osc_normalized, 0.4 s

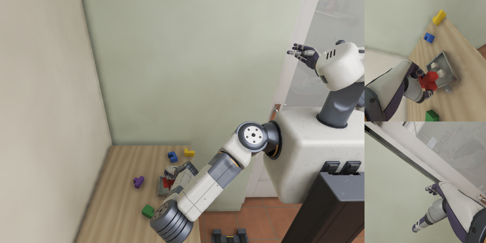R 550 -94 690, 61 79 7, 79 -61 2, 96, tips 15 -12 123, 21 106 124, 4 106 125, -13 107 122, -28 104 102. L 265 481 94, -7 38 -92, -98 -20 0, 24, tips 15 -20 124, 14 -71 125, 6 -46 63, -10 -43 56, -22 -42 51. Camera -461 461 984, 82 -4 -57, -3 -100 2

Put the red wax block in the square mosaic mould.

[0.000, 0.000, 0.000, 0.000, 0.000, 0.000, -1.00, 0.000, 0.000, 0.000, 0.000, 0.000, 0.000, 0.000, 0.000, 0.000, 0.000, 0.000, 0.000, 0.000, 0.000, 0.000, 0.185, 0.096, -0.038, 0.008, -0.002, -0.249, 0.81, 0.000, 0.000, 0.000, 0.000, 0.000, 0.000, 0.000, 0.000, 0.000, 0.000, 0.000, 0.000, 0.000, 0.000, 0.000]
